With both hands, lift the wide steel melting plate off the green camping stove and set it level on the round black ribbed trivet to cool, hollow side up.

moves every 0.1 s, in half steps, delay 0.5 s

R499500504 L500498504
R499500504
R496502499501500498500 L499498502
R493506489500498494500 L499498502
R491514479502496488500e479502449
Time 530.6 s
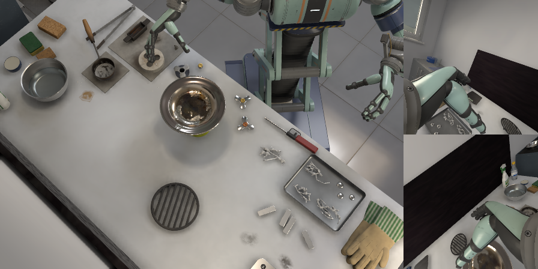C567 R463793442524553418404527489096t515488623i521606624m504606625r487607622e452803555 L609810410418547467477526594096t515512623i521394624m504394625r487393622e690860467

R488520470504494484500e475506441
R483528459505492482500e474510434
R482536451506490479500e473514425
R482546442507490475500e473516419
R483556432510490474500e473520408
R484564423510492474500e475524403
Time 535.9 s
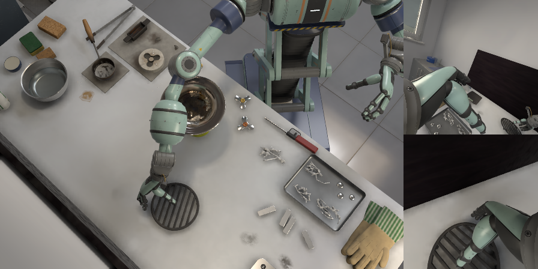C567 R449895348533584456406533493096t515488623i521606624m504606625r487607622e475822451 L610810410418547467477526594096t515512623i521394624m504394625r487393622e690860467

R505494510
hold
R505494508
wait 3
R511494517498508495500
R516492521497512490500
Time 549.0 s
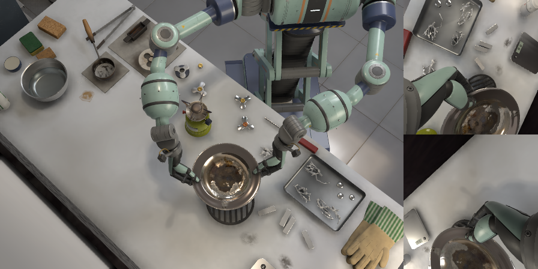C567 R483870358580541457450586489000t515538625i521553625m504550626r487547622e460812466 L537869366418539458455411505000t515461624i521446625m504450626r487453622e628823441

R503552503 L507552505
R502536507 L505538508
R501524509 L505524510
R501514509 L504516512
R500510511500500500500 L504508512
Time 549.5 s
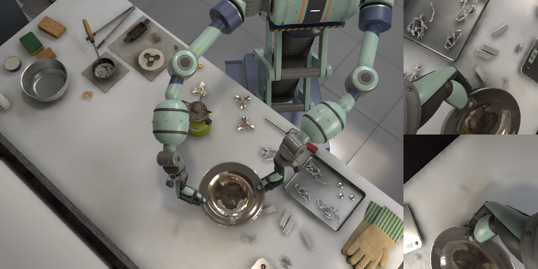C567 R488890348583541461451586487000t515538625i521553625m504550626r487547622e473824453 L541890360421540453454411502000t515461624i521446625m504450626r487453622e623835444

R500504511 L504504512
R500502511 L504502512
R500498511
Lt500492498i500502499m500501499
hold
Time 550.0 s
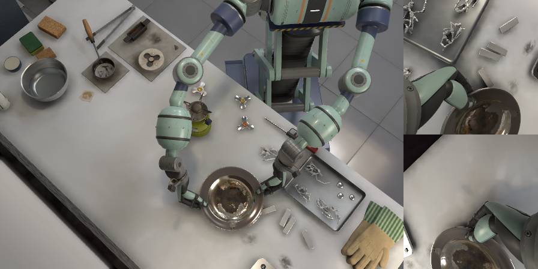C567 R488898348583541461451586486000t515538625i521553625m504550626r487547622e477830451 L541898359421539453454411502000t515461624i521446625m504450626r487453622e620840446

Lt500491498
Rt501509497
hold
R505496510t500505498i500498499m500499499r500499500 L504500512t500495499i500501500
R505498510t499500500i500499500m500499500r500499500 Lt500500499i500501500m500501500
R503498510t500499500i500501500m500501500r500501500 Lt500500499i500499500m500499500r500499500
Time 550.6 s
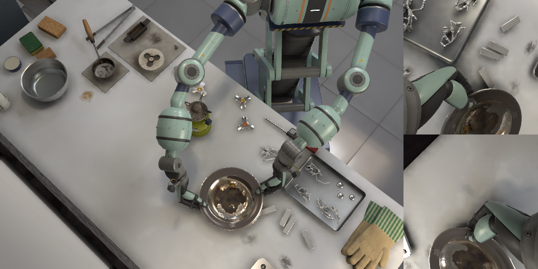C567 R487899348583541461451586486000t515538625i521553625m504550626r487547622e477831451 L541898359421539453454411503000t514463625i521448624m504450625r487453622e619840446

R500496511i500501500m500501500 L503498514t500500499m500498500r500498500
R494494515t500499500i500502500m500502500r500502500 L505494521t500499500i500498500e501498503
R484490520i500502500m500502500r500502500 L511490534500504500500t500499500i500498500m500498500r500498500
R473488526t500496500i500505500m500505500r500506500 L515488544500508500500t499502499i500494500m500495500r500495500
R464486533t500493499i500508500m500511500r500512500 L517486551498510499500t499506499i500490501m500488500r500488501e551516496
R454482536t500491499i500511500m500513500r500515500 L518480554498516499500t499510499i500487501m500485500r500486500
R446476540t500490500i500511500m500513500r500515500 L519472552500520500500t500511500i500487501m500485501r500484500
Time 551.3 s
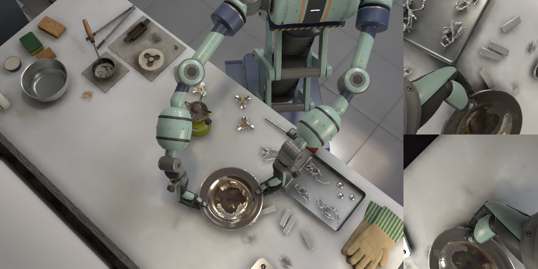C567 R487899348583541461451586487002t515535625i521554625m504551626r487548622e477831451 L541899360421539453454411502004t515467625i521447624m504449625r487452621e621840445

R441466542t500490500i500511500m500512500r501510500 L517456545500524500500t501510500i500487500m500487500r500484500
R441454542t500490500i500511500m500511500r500512500 L515440540499528502500t501510500i500488500m500489500r500485500
R473448543499490502500t500489500i500511500m500511500r500513500 L524428537496526499500t500511500i500488500m500489500r500487500
R527448542497474507500t500490500i500510500m500510500r500512500 L541422533487518495500t500508500i500493500r500491500e556460493
R570454541496460511500t500495500i500506500 L557422530481512493500t500504500i500497500m500495500
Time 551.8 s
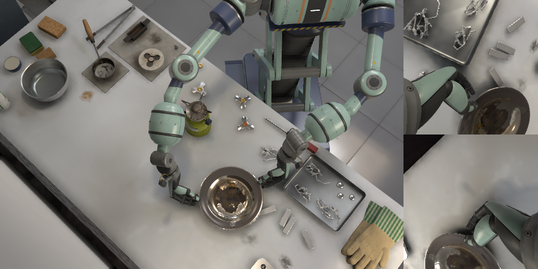C567 R477897354582541461451586487021t515527624i521564625m504563626r487562622e470829456 L545896371417540460454411507024t514474624i521434625m504436625r487439622e638840442

R583460540495456513500 L570426529479510492500
R583468540496456511500 L575432528478510491500
R583476540496454511500e513484482 L577438527478510491500
R580480543496452511500 L579442528480510490500
R580480543494452511500 L584444527480512490500e576468527
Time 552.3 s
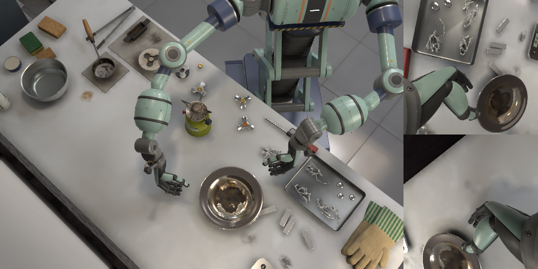C567 R470887362585542467450585482052t515513624i521580625m503580626r487580622e462823464 L551882380412540475455413519055t515488624i521418625m504420625r487419622e651833441

R578484542494452511500 L586446528478512491500e577470534
R574488543495452513500 L586450528478510491500
R571488540495452513500 L588450527478510491500
R568496541496452511500 L590458528480510490500
R565494537496452511500 L588456527479510492500e569488554
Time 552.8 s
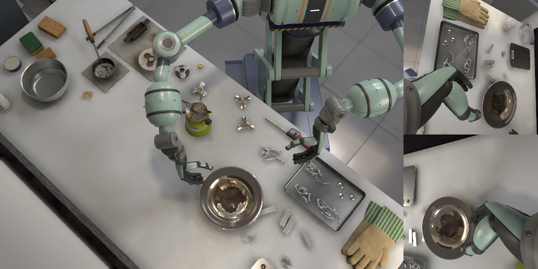C567 R494879374585552504455577456056t514511624i521583625m503583626r488583622e459817468 L573863387413542474451423541057t515489624i521418625m504417625r487417622e678820447

R561496536495452513500 L588456527479510492500e568484562
R558498533493450512500e539496453 L584460526478510491500e563488565
R554504533496450511500 L572472523480510490500
R552494526494450511500 L556468515479510492500
R546506526495450513500 L540482513485508494500
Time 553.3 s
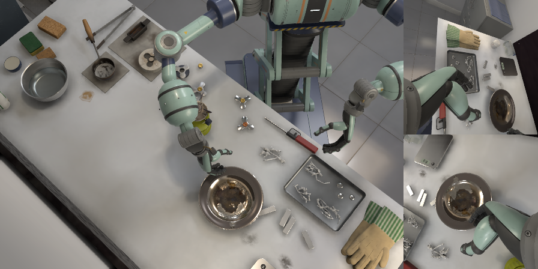C567 R512878385570562536471571436056t515511624i521583625m503583626r488583622e461814465 L596851394414544474450437560057t515489624i521418625m504417625r487417622e700815461

R545506521495450513500 L526488510491504496500
R543506516495450513500
R540506513493448512500e560496448
R540506509493448512500
R537506503493448512500
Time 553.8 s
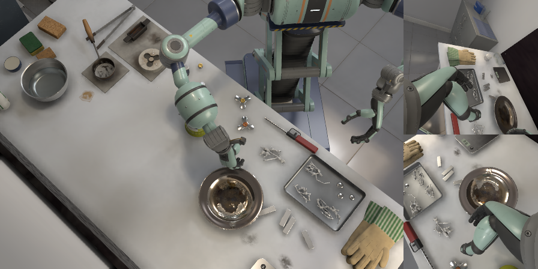C567 R525878394541571558495565424056t515511624i521583625m503583626r488583622e468812458 L615843399415545473452453574057t515489624i521418625m504417625r487417622e714813476

R534508500494448515500
R533510493494448515500
R533510487493446512500
R533512480493446512500
R531512473494446515500e586512460
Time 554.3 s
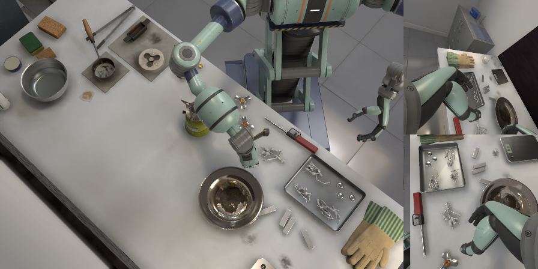C567 R535880396502577564523562425056t515511624i521583625m503583626r488583622e478810449 L617842399415545473452456576057t515489624i521418625m504417625r487417622e715813478

R530516466494446515500e592516460
R529518458492444514500e593522465
R522522446492444514500e595530470
R518526436492444514500e602536473
R507528432493444512500
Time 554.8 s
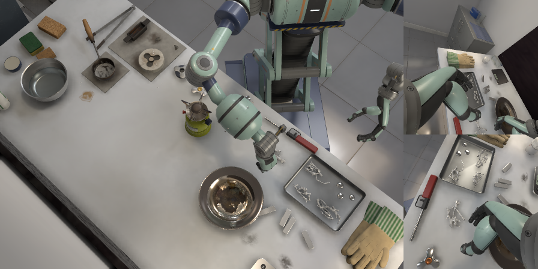C567 R542884392464578552549563440056t515511624i521583625m503583626r488583622e494810440 L617842399415545473452456576057t515489624i521418625m504417625r487417622e715813478

R493526429492442514500
R483522438493448512500
R482512452494460511500
R485506473495474507500
R492500493
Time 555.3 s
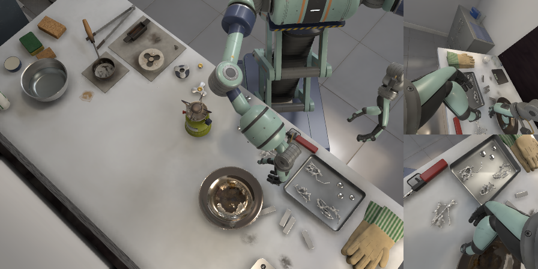C567 R547890376435573521565568466056t515511624i521583625m503583626r488583622e514815434 L617842399415545473452456576057t515489624i521418625m504417625r487417622e715813478

R495498502
R498498506500500500500
hold
hold
Rm501504500
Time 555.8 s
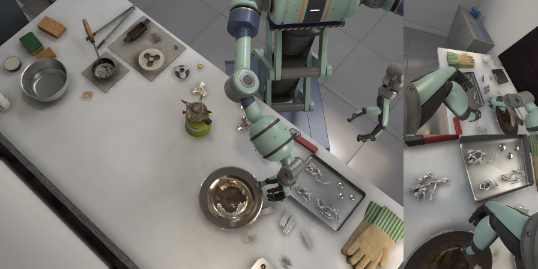C567 R544894361426567494567573486056t515511624i521583625m503583626r488583622e521819433 L617842399415545473452456576057t515489624i521418625m504417625r487417622e715813478

hold
hold
hold
hold
hold
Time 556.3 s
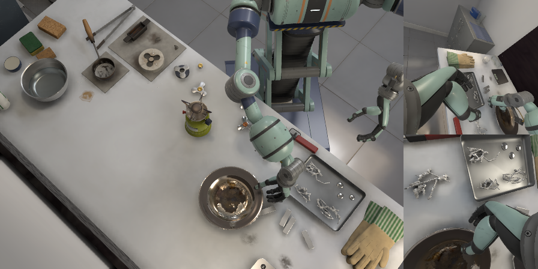C567 R544894361426567493567573487057t515511624i521583625m504584626r488583622e522820433 L617842399415545473452456576057t515489624i521418625m504417625r487417622e715813478

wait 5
R498498506
hold
hold
hold
R493502508500498500500
R485508507
R474510507500496500500
R468508505500496500500
R464506504500496500500
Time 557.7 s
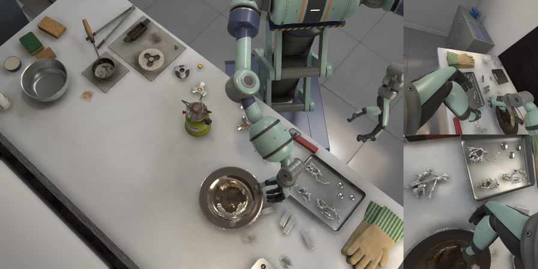C567 R543894361426567493567573487058t514511624i521583625m504586626r488583622e522820433 L617842399415545473452456576057t515489624i521418625m504417625r487417622e715813478

R466504504500496500500
R472500506
R476498506500498500500
R475496503
R473496503
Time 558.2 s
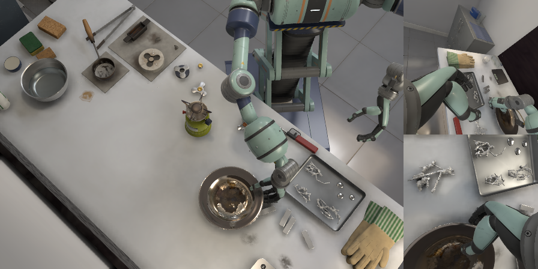C567 R537897360426567491567573489058t514511624i521583625m504586626r488583622e517821433 L617842399415545473452456576057t515489624i521418625m504417625r487417622e715813478

R467496502e516512497
R457498501499502502500i500499500m499500499
R444498500m499499499
R438498500m499498499
R429498501499504502500m499497500
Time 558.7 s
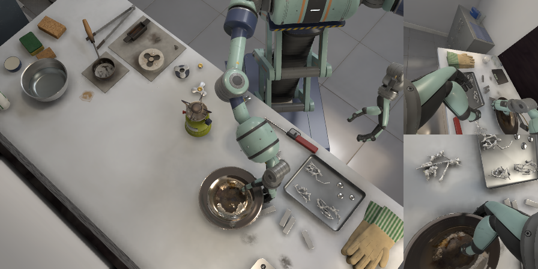C567 R531897360426567490568573491059t514511624i521583625m504587626r488583622e512821434 L617842399415545473452456576057t515489624i521418625m504417625r487417622e715813478

R425498499m500497501
R423498501500504500500
R425496501m501498502
R425496501499504502500m501498501
R424498503
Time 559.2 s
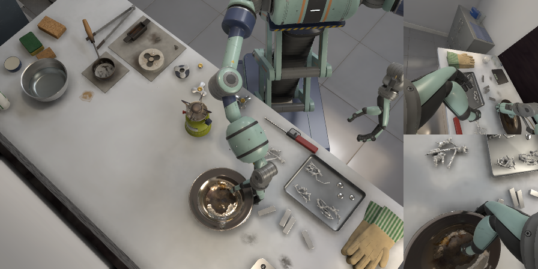C567 R518897359426567491567573490059t514511624i521583625m503587625r487584622e506821435 L617842399415545473452456576057t515489624i521418625m504417625r487417622e715813478

R424498503m501498499e519522494
R425498506499504502500m500498498
R436494506m500499497
R446496507m499499498
R459496508500502500500m498500499
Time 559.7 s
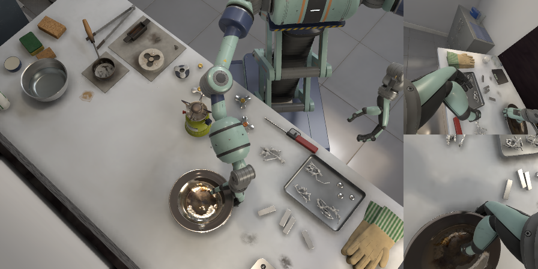C567 R502897357426567492567573488058t514511624i521583625m504587626r488584622e500822437 L617842399415545473452456576057t515489624i521418625m504417625r487417622e715813478

R470496510m498500501
R485496511m498501503
R493496512m500499503
Rm501499503
Rm503498502
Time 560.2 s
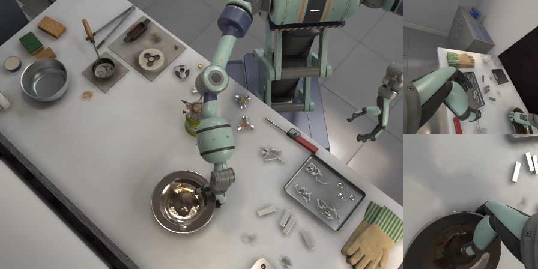C567 R486897356426567494567573487058t514511624i521583625m504586624r487584622e497823439 L617842399415545473452456576057t515489624i521418625m504417625r487417622e715813478

Rm504498500
Rm503498497
R504496512m501501497
R512496513m498503496
R524494511m497501499
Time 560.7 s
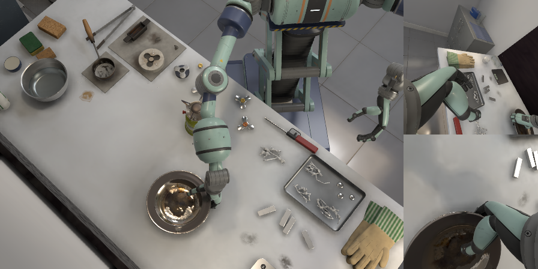C567 R483897356426567494567573487059t514511624i521583625m503587627r488583622e497824439 L617842399415545473452456576057t515489624i521418625m504417625r487417622e715813478

R539488510m498500501
R551480511m499499502
R558464511m500499501
R556448511
R546430509e541474483
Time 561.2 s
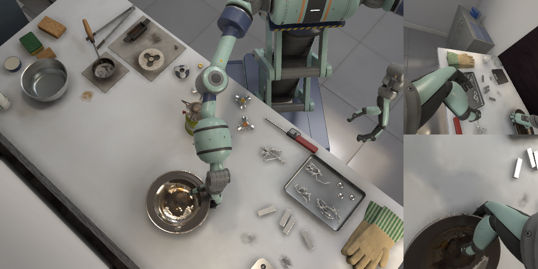C567 R484898356426567494567573487059t514511624i521582625m505588624r488583622e497824439 L617842399415545473452456576057t515489624i521418625m504417625r487417622e715813478

R535416509e537466486
R527406508e537464488
R519410507
R511420506
R505442508
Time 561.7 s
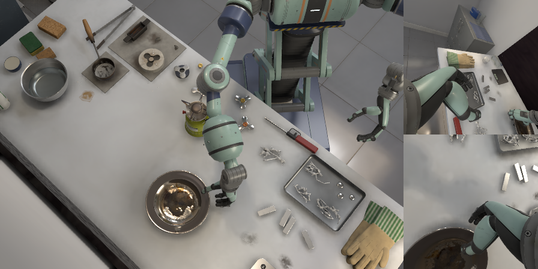C567 R497890356426567494567573487058t515511624i521582625m504587625r488583622e498820438 L617842399415545473452456576057t515489624i521418625m504417625r487417622e715813478

R501472509
hold
R500500506
hold
hold
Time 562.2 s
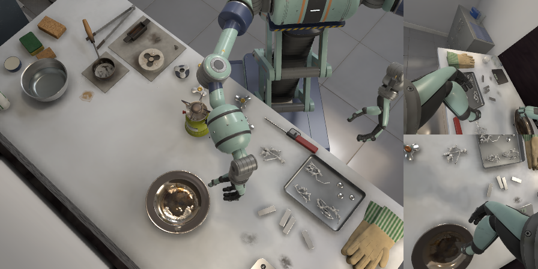C567 R503868357426567494567573487058t515511624i521582625m504587625r488583622e498807439 L617842400415545473452456576057t515489624i521418625m504417625r487417622e715813478

hold
hold
hold
hold
hold
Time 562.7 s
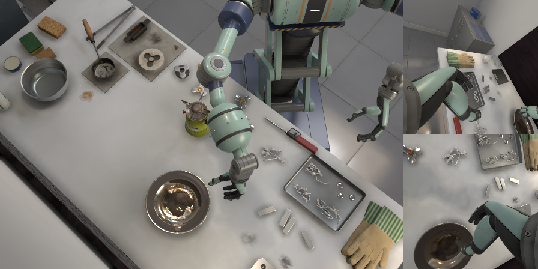C567 R503866357426567494567573487058t515511624i521582625m504587625r488583622e498806439 L617842399415545473452456576057t515489624i521418625m504417625r487417622e715813478

hold
hold
hold
hold
hold
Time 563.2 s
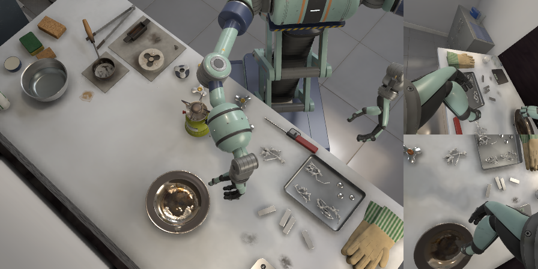C567 R503866357426567494567573487058t515511624i521582625m504587625r488583622e498806439 L617842399415545473452456576057t515489624i521418625m504417625r487417622e715813478

hold
hold
hold
hold
hold
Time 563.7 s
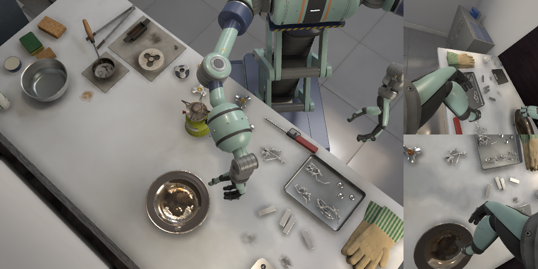C567 R503866357426567494567573487058t515511624i521582625m504587625r488583622e498806439 L617842399415545473452456576057t515489624i521418625m504417625r487417622e715813478

done
